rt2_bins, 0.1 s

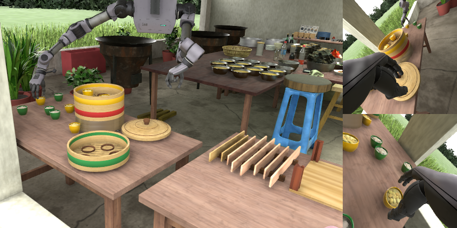R 244 -739 67, 1 0 -100, 98 -17 1, 80, tips 15 -1 124, 25 94 125, 5 95 125, -11 40 66, -27 37 59. L 556 130 252, -1 0 -100, 0 100 0, 32, tips 15 -23 125, 23 -70 125, 5 -70 125, -11 -40 66, -27 -38 59. Base. Camera 2245 23 711, -94 5 -35, 4 100 5

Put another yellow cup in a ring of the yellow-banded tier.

0 128 128 128 128 128 128 41 128 128 128 128 128 128 128 128 128 128 128 128 128 128 128 128 128 128 128 128 128 170 128 128 128 128 128 128 128 128 128 128 128 128 128 128 128 128 128 128
